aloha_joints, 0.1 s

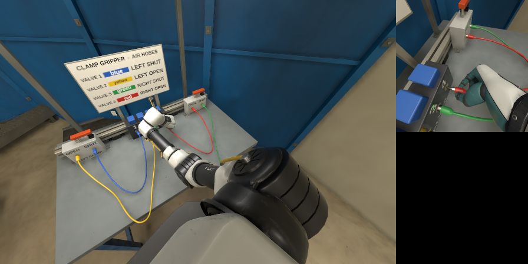R joints 32 5 64 -26 -78 121, 600 -370 65, 55 6 -83, -29 -92 -26, 4, tips 16 33 124, 16 59 126, 7 45 62, -10 43 56, -22 41 50. Torso joints 438. Base. Head -48 49. Camera 45 -62 688, 44 -49 -76, -74 -67 0
[0.559, 0.088, 1.112, -0.456, -1.362, 2.105, 0.04, 0.016, 0.033, 0.124, 0.016, 0.059, 0.126, 0.007, 0.045, 0.062, -0.010, 0.043, 0.056, -0.022, 0.041, 0.050, 0.438, 0.000, 0.000, 0.000, -0.840, 0.856]

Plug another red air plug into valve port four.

[0.577, 0.090, 1.085, -0.457, -1.355, 2.111, 0.00, 0.018, 0.043, 0.122, 0.017, 0.049, 0.123, 0.007, 0.045, 0.062, -0.010, 0.043, 0.055, -0.022, 0.041, 0.050, 0.438, 0.000, 0.000, 0.000, -0.839, 0.856]
